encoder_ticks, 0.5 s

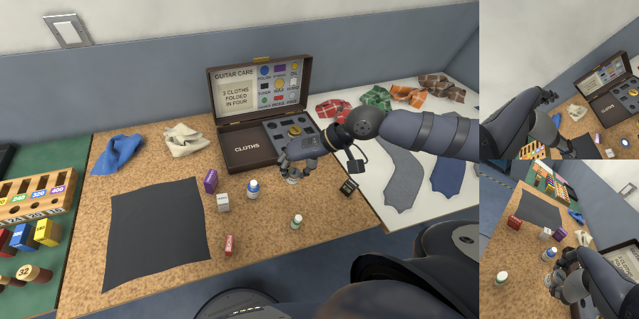R joints 54 85 -71 125 95 -44 -29, 391 -271 135, -1 1 -100, 50 87 0, 26, tips 15 25 124, 24 66 125, 6 66 125, -10 43 56, -22 42 51. L joints 129 -2 -79 67 -93 101 -111, 500 -96 558, 0 0 -100, -100 0 0, 96, tips 15 12 123, 21 -106 124, 4 -106 125, -13 -107 122, -28 -104 102. Torso joints 741. Base. Head -18 52. Camera 122 -23 625, 59 -19 -79, -31 -95 0
2662,3016,1240,3470,3133,1550,1723,26,15,25,124,24,66,125,6,66,125,-10,43,56,-22,42,51,3510,2029,1150,2809,991,3194,780,96,15,12,123,21,-106,124,4,-106,125,-13,-107,122,-28,-104,102,741,0,0,2048,1844,2640

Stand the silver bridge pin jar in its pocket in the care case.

2659,3005,1266,3288,3205,1546,1669,11,16,49,117,22,55,122,6,53,120,-11,43,56,-21,41,51,3510,2029,1150,2809,991,3194,780,96,15,12,123,21,-106,124,4,-106,125,-13,-107,122,-28,-104,102,741,0,0,2048,1845,2640
